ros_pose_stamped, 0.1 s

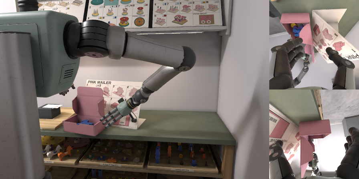R 474 -133 93, 11 78 -62, -99 15 1, 126, tips 0 -93 133, 23 91 136, 0 91 136, -23 91 136. L 583 189 229, 5 -63 -77, 98 -14 17, 63, tips 0 42 145, 23 -39 147, 0 -39 146, -23 -39 147. Base. Camera -631 -543 508, 95 23 -21, 23 -97 -2
right_pose: {position: {x: 0.4737, y: -0.1330, z: 0.0931}, orientation: {x: -0.586, y: 0.682, z: 0.289, w: 0.329}}
right_gripper: {position: 0.1261}
right_thumb: {thumb_x: 0.0000, thumb_y: -0.0929, thumb_z: 0.1334}
right_index: {index_x: 0.0230, index_y: 0.0912, index_z: 0.1358}
right_middle: {middle_x: 0.0000, middle_y: 0.0906, middle_z: 0.1357}
right_ring: {ring_x: -0.0230, ring_y: 0.0910, ring_z: 0.1360}
left_pose: {position: {x: 0.5834, y: 0.1891, z: 0.2285}, orientation: {x: 0.729, y: 0.596, z: -0.193, w: 0.276}}
left_gripper: {position: 0.0632}
left_thumb: {thumb_x: 0.0000, thumb_y: 0.0423, thumb_z: 0.1450}
left_index: {index_x: 0.0230, index_y: -0.0386, index_z: 0.1466}
left_middle: {middle_x: 0.0000, middle_y: -0.0386, middle_z: 0.1463}
left_ring: {ring_x: -0.0230, ring_y: -0.0392, ring_z: 0.1465}
base: {forward: 0.0000, left: 0.0000, turn_left: 0.000}

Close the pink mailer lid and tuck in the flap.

right_pose: {position: {x: 0.4747, y: -0.1074, z: 0.0674}, orientation: {x: -0.570, y: 0.666, z: 0.313, w: 0.366}}
right_thumb: {thumb_x: 0.0000, thumb_y: -0.0935, thumb_z: 0.1327}
right_index: {index_x: 0.0230, index_y: 0.0914, index_z: 0.1355}
right_middle: {middle_x: 0.0000, middle_y: 0.0908, middle_z: 0.1352}
right_ring: {ring_x: -0.0230, ring_y: 0.0921, ring_z: 0.1350}
left_pose: {position: {x: 0.5838, y: 0.1890, z: 0.2282}, orientation: {x: 0.729, y: 0.596, z: -0.193, w: 0.276}}
left_gripper: {position: 0.0426}
left_thumb: {thumb_x: 0.0000, thumb_y: 0.0313, thumb_z: 0.1450}
left_index: {index_x: 0.0230, index_y: -0.0271, index_z: 0.1466}
left_middle: {middle_x: 0.0000, middle_y: -0.0266, middle_z: 0.1463}
left_ring: {ring_x: -0.0230, ring_y: -0.0272, ring_z: 0.1465}
base: {forward: -0.0001, left: 0.0000, turn_left: 0.000}
